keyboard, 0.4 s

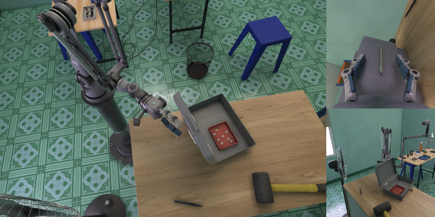R 23 687 264, 72 0 -69, 0 100 0, 82. Camera 819, -4 89 45, 100 5 0

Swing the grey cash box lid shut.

> d27 f1 w3 x45
